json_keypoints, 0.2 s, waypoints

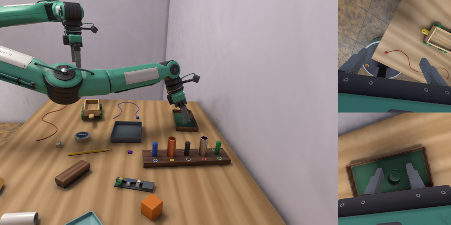R 863 -438 834, 38 -22 -90, -47 -88 1, 50. L 498 -53 990, 0 0 -100, 0 -100 0, 110. Camera 365 -1129 1208, 47 79 -39, 87 -48 8
{"right": {"points": [817.3, -412.4, 942.0, 879.3, -407.7, 833.7, 846.3, -468.9, 834.4]}, "left": {"points": [498.6, -52.9, 1110.1, 498.4, -117.6, 989.9, 498.3, 12.4, 990.2]}}

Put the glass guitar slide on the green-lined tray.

{"right": {"points": [811.4, -409.9, 953.3, 873.5, -405.2, 845.0, 840.5, -466.4, 845.7]}, "left": {"points": [498.2, -52.5, 1110.3, 498.2, -117.4, 990.3, 498.2, 12.6, 990.4]}}
